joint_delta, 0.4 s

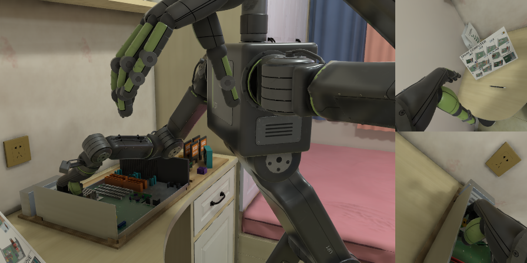R joints 26 25 -40 100 -1 -96 76, 498 -211 59, 1 0 -100, 76 -65 0, 18, tips 15 24 125, 16 71 126, 6 43 74, -10 40 66, -21 39 59. L joints 89 104 -40 120 104 -96 21, 285 431 472, 0 -2 -100, -100 0 0, 96, tips 15 12 123, 21 -106 124, 4 -106 125, -13 -107 122, -28 -104 102. Torso joints 458. Base. Camera 356 795 531, -23 -94 -25, -97 24 -1

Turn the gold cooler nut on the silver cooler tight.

R513517509473522524488499t500500500i499498499m500500500r500500500l500500500 L500501497499500503497500 B500500500
